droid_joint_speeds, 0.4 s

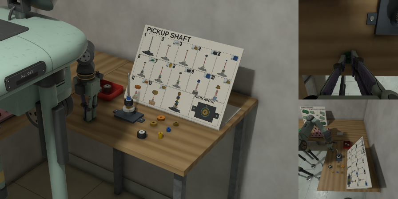R joints -91 97 81 143 78 90 -53, 500 90 22, 0 0 -100, 1 -100 0, 14. Torso joints 572. Base. Camera -683 -969 953, 73 49 -48, 56 -83 1

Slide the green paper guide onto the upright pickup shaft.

[0.05, 0.19, -0.46, -0.17, -0.47, 0.17, 0.02, 1.00, 0.000, 0.000, 0.000, 0.000]
